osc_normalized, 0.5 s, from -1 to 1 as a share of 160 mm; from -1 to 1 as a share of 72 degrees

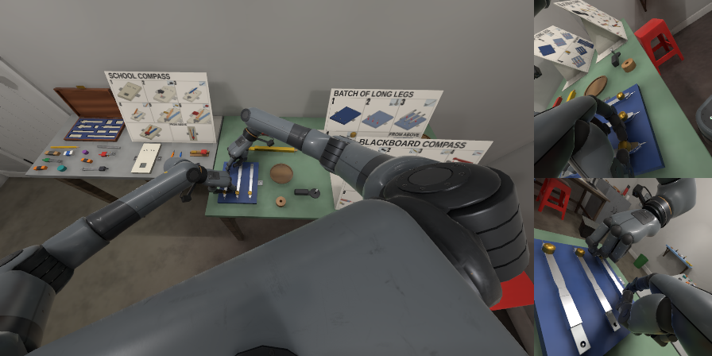R 565 -88 21, -2 14 -99, -14 98 14, 0, tips 35 77 94, 30 110 121, 6 40 65, -13 38 59. L 455 11 24, 1 0 -100, 17 99 1, 3, tips 17 -32 107, 25 -58 109, 6 -45 63, -13 -42 57. Base. Head -24 61. Camera 109 -26 695, 44 -19 -88, -40 -92 0

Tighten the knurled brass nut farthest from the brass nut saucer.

[0.000, 0.000, 0.000, 0.000, 0.000, 0.000, 1.00, 0.000, 0.000, 0.000, 0.000, 0.000, 0.000, 0.000, 0.000, 0.000, 0.000, 0.000, 0.000, -0.014, -0.012, 0.004, 0.000, 0.004, -0.485, 0.99, 0.000, 0.000, 0.000, 0.000, 0.000, 0.000, 0.000, 0.000, 0.000, 0.000, 0.000, 0.000, 0.000, 0.000, 0.000, 0.000, 0.000]
